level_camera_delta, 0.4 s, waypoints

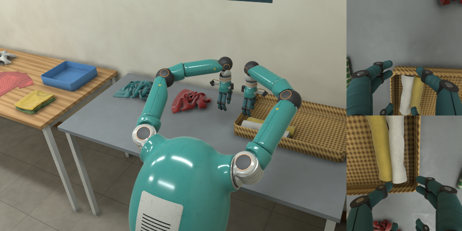R 291 1005 1467, -2 100 1, -52 0 -85, 49, tips 0 -34 146, 12 32 147, -12 33 147. L 179 1004 1535, 0 100 0, 52 0 85, 49, tips 0 34 146, 12 -33 147, -12 -33 146. Base. Camera 1153, -5 56 82, 100 10 0

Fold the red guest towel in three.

R499500501499500500499t500500500i500500500m500500500 L499500501499500500501t500500500i500500500m500500500 B492567499
